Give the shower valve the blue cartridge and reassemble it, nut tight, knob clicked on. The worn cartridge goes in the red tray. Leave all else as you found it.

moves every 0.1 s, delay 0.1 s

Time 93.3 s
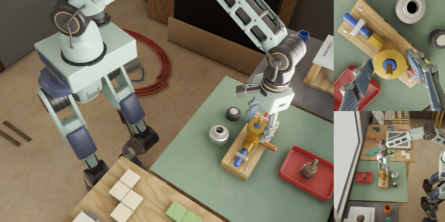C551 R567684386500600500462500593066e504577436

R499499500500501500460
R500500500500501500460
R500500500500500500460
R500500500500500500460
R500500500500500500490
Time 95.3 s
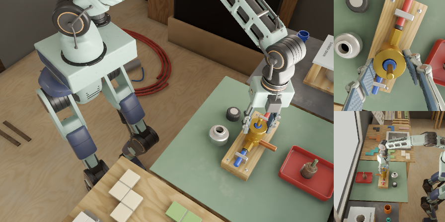C551 R567684386501600500600499490054e510584448

R501501500500554501500
R501501500500554501500
R501501500501553501500e507513507
R501501500501553501500
R501501500501553501500
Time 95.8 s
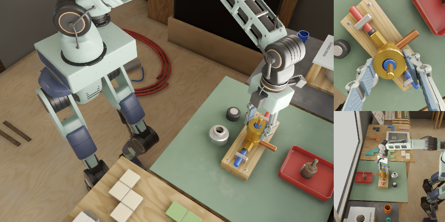C551 R567684387501600499544499410054e513590453

R501501499501553501500
R501501499501553501500e506514503
R501501499501553501500
R501500499501545500500
R501500499501525500500
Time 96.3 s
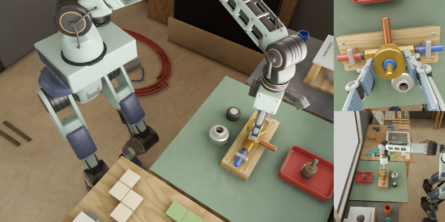C551 R567684387500600499449499414054e516596457

hold
hold
R501500499501500499512
hold
hold
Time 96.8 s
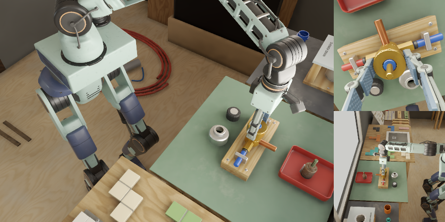C551 R567684386500600500437500422060e516597457

R500500500500499500500
R500500501500498500500
R500500500500481500500e500500500
R500500500500459500500
R500501500500448500500
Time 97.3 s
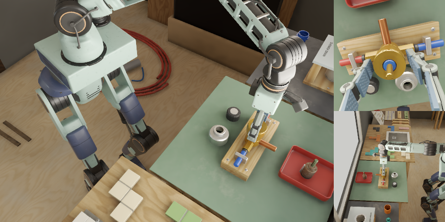C551 R567684386500600500455500411066e516597457

R500500500500446500500
R500500500500445500500e495490494
R500499500500445499500
R500500500500444499500e495490494
R499500499500445500500
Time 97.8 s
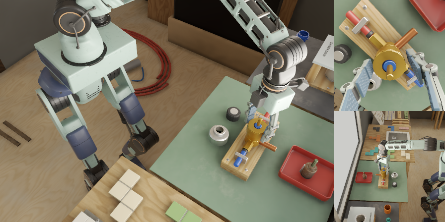C551 R567684387500600500554500416066e513591453

R500500500500446500500
R500499500500446500500e495490493
R500499500500445499500
R500501500500445499500
R500500500500445500500
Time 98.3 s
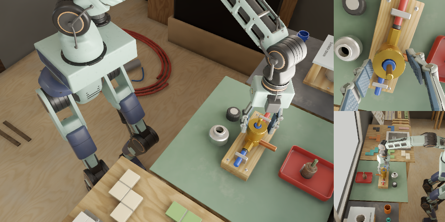C551 R567684387500600500600500504066e511585448

R500500500500446500500e495493491
R500500500500445500500
R499500501500445500500
R500499500500445500500
R500500500500445500500e494494489
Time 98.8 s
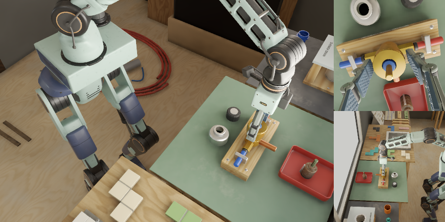C551 R567684387500600500548500588066e507580442

R500500500500445500500
R500500500500445499500
R500500500500446499500e494495489
R500500500500446500500
R500500500500458500500
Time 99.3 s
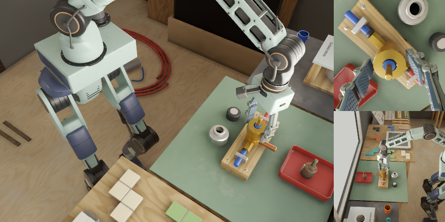C551 R567684386500600500448500586066e504577436

R500499499500473500500
R500500500500486500500
R500500500
hold
R500500500500501500460
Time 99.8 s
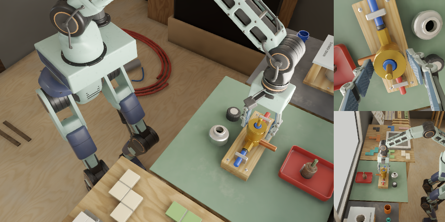C551 R567684386500600500421500562066e502576433

R500500500500501500460
R500500501500500500460
R500500500500500500460
R501500500500500500490
R501500500500500500490
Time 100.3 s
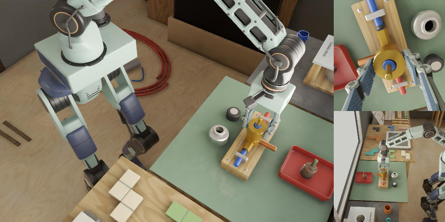C551 R567684386500600500422500562054e502576433

R501500500500500500490
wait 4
R501501500500508500500
R501501500500518500500
R501501500500531500500
R501501500500544500500e507505512
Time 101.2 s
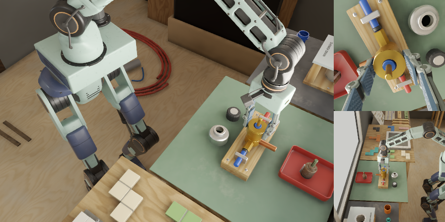C551 R567684386500600500435500576054e502576433

R501501500500550500500
R501501500500551500500
R501501500500551500500
R501501500500551500500e508508513
R501501500500551500500
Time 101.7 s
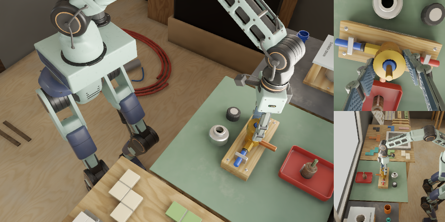C551 R567684387500600500521500598054e505578439

R501501499500551500500
R501501499500551500500
R501501499501552500500e508511511
R501501499501551500500
R501501499500551500500
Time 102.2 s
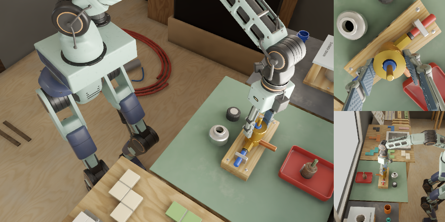C551 R567684387500600500592500539054e509583446

R501501499500550500500
R501501499500551500500
R501501499500551501500e506512509
R501501499500551501500
R500501499500552501500
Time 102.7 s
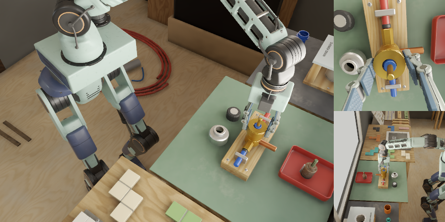C551 R567684387501600500586499448054e512587450

R500501499500551501500e506512507
R500501499500551501500
R500501499501550501500
R500500499501542501500e505511504
R500500499501535501500
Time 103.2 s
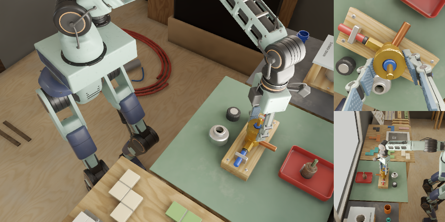C551 R567684387501600499510499400054e514592455

R500500499501527501500
R500500499501522500500
R500500499501518500500
R500500499501516500500
R500500500501513500500
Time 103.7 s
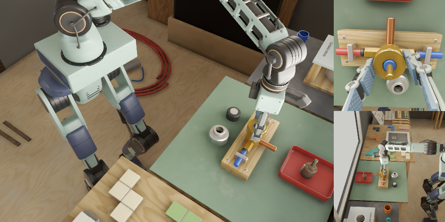C551 R567684387500600500468500405054e515595456

R500500500500511500500
R500500500500508500500
hold
R500500500500500500500
hold
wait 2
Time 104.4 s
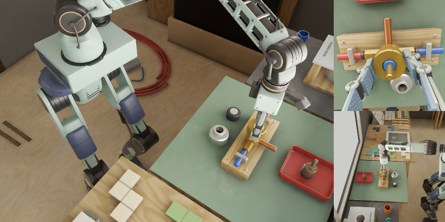C551 R567684386500600500460500408054e516596456

hold
R500500500500499500518
hold
hold
R500500500500500500500
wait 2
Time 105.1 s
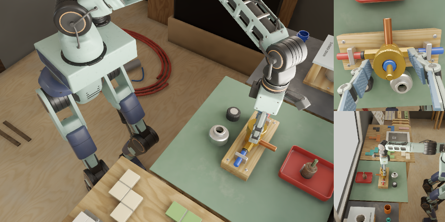C551 R567684386500600500460500408072e516596456

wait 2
R500489500
R499479501500500499520
R493477502500499496500
R486484504499497493500
R477496507498494487500
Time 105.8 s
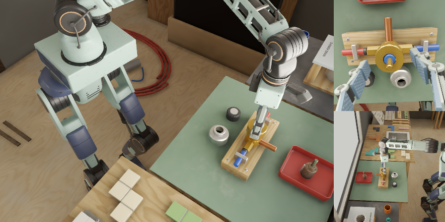C551 R566677387503600500461501408085e513591457

R470507510497492482500e473461525
R468512510496492480500e470461516
R469513509495493480500e467459500
R470512508495493481500e464457482
R471512509494492483500e470466474
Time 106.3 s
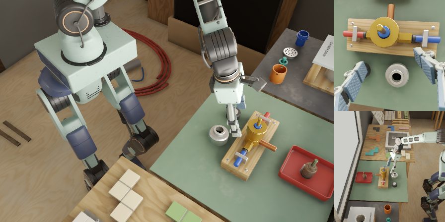C551 R551680392535593496474505403092e498570465

R470515510494493483500e486485479
R470518509494494483500e507505486
R478518504494495487500
R487517501496497493500
R495512500
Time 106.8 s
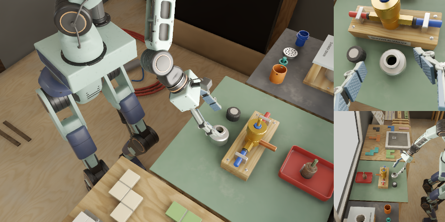C551 R536689396563577492487500401092e495564455

hold
R500501500500500500500
hold
hold
R505508500500500500490
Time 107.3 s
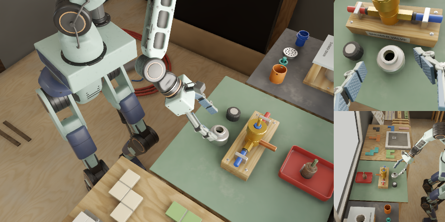C551 R534692396565576492488500401092e498568454

R509517500
R512524499
R513526499
R511521499
R507515499e511517500
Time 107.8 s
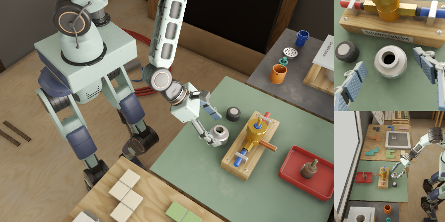C551 R539701396565576492488500401092e505577453

R503507500
hold
hold
R500500500500500500460
R500500500500500500460
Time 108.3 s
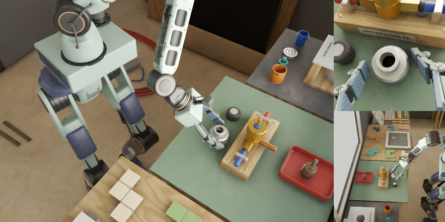C551 R541705396565576492488500401082e508581453

R500500500500500500460
R500500500500500500460
R500500500500500500490
R500500500500500500490
R500500500500500500490
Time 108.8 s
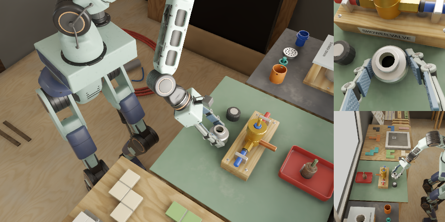C551 R541705396565576492488500401063e508581453

hold
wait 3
R500489500
R500477500
R500464500501501500500
R500455500500503500500e464458511
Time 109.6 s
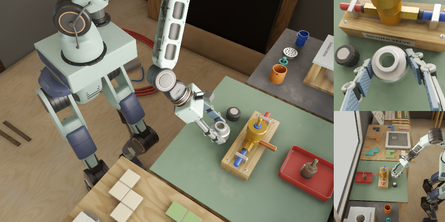C551 R541699396564576492488500401063e505576453

R500450500500505500500e455455515
R501451500500507500500e449456512
R505455497500509500500e449462508
R511460496500509500500e456472504
R518467494500508500500e468482501
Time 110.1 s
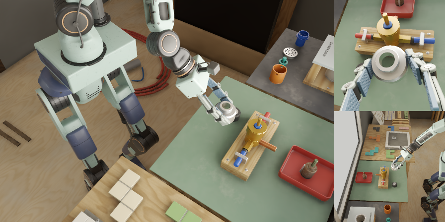C551 R542673395563576484475500403063e481553459

R524473491500508500500e483491499
R532481490500508500500e499499500
R536488488500508500500e513507502
R534498489500507500500e523513504
R529508491500505499500e527517504
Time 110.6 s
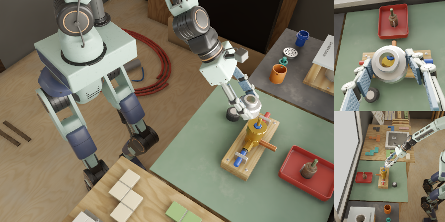C551 R558662390559576475461500408063e474550459

R521518493500504499500e529520504
R513525496e528521505
R506523499
R501517499
R498509499
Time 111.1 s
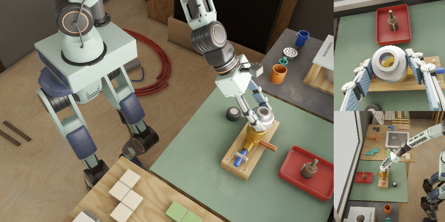C551 R566672387558576472457500410063e488559462

R499503500
hold
hold
R499501500
R499503499
R499507499
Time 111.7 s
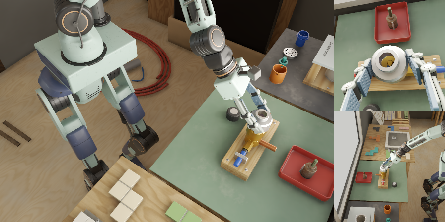C551 R566674387559576472457500410063e490561462

R500509499
R500511500
R500511500
R500511500
R500511500
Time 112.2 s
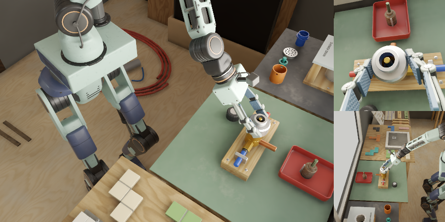C551 R566679387558576472457500410063e494565463

R500510501
R500509500
R499505500
R500502500
hold
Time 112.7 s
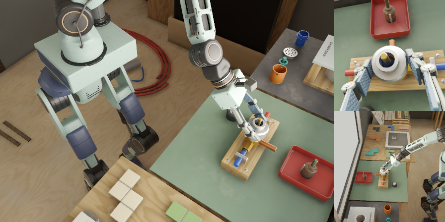C551 R566684387559576472457500410063e498569464

hold
R500501500500500500521
hold
hold
hold
hold
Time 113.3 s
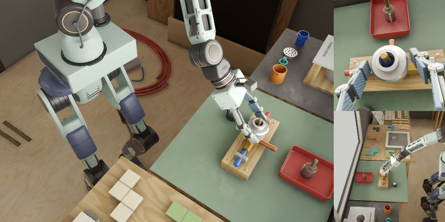C551 R566684387558576472457500410084e498569464

hold
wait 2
R500489501
R500478501e484483498
R497472503e478478497
R496471507500498500500e473476496
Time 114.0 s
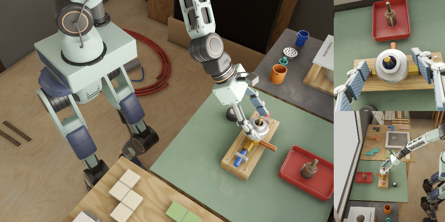C551 R566678387559576472457500410084e495565463

R493476512500495500500e474479497
R490485517500493499490e479484500
R489496522500491499500e487490502
R487505525500488499500e494496504
R485513528501485499500e501502504
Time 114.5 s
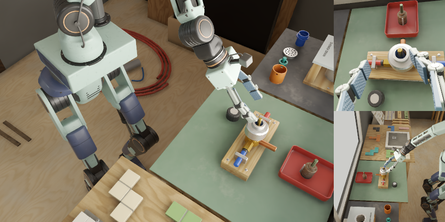C551 R561669396563575479469500405074e483555463

R483519530500483499500
R483523531500482498500
R484526531500482498500
R486529526500485499500
R489531520500488500500
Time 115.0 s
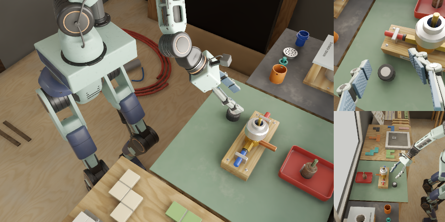C551 R552681412568573500500500400074e487559464

R493527512500493500500
R496522506e519520502
R499511502
R500504501
hold
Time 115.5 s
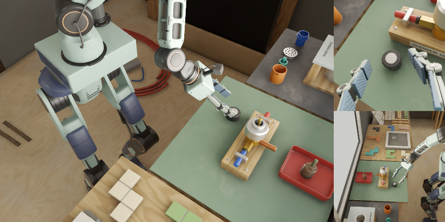C551 R550692417568573506508500400074e498569465

hold
R504508500500500500490
R509517501
R512524501
R513525501
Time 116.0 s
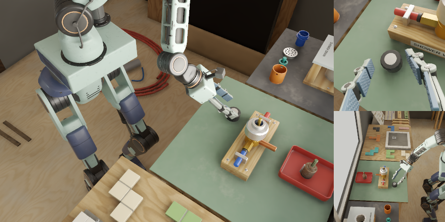C551 R552697417568573506508500400064e501573465

R510520501
R507513500e510515503
R503507501
hold
hold
